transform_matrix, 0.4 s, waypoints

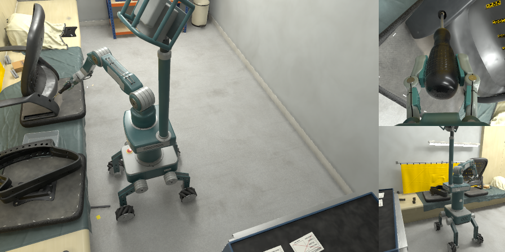R 462 -551 329, 81 -1 -59, 51 -50 70, 31. Base. Camera 192 1013 1569, -28 -59 -75, -94 33 9
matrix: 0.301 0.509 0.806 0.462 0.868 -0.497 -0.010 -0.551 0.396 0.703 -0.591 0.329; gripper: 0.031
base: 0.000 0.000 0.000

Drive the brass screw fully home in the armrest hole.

matrix: 0.588 0.060 0.807 0.465 0.112 -0.994 -0.007 -0.551 0.801 0.094 -0.591 0.328; gripper: 0.000
